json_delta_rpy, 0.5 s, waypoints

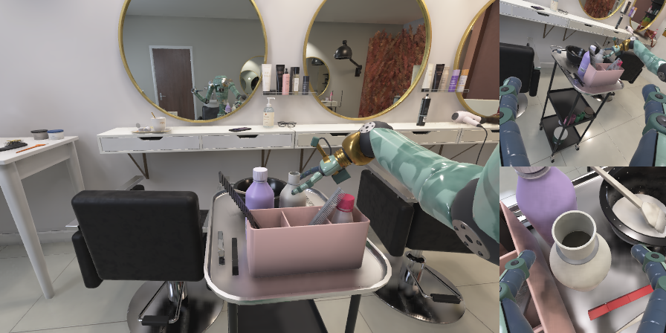R 295 -506 959, 73 27 -63, 34 -94 0, 69, tips 0 -40 96, 0 40 97. L 332 114 1131, 20 -98 -7, -94 -21 27, 83, tips 0 50 96, 0 -49 97. Camera 88 -74 1154, 59 -74 -31, -78 -62 0

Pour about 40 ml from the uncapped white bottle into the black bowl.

{"right": {"position": {"x": 6.9, "y": 6.1, "z": -30.6}, "grip": 0.71, "thumb": {"thumb_x": 0.0, "thumb_y": 3.7, "thumb_z": -0.4}, "index": {"index_x": 0.0, "index_y": -4.4, "index_z": -0.3}}, "left": {"position": {"x": -0.1, "y": -0.1, "z": 0.0}, "rotation": {"roll": -0.1, "pitch": -0.1, "yaw": 0.0}}}
